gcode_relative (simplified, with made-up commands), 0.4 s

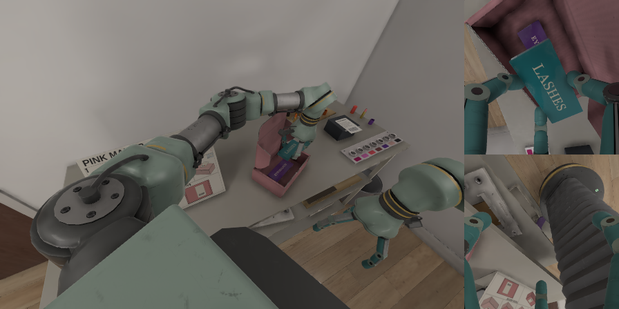R 409 -56 174, -18 16 -97, -98 -12 17, 135, tips 0 -75 146, 66 38 147, -66 37 147. L 620 204 154, 0 8 -100, 1 100 8, 55, tips 0 43 147, 28 -15 145, -27 -17 146. Base. Head 42 47. Camera 87 54 668, 50 46 -74, 67 -74 0

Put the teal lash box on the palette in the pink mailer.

T1 G91 G1 X0.0 Y0.0 Z0.0 A0.0 B0.0 C0.0 S134.7
T2 G91 G1 X-0.2 Y7.3 Z-84.6 A0.0 B0.0 C0.0 S40.2
